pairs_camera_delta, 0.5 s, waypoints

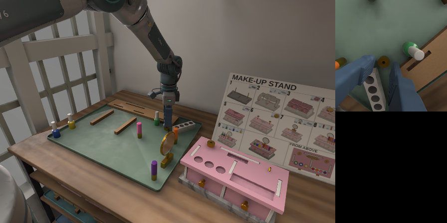R -1 38 824, -4 87 49, -4 -49 87, 32. Base. Camera 483, 4 -87 -49

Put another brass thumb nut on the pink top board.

position x=-2 y=+29 z=+10 rotation rx=+0.1 ry=+0.1 rz=+0.1
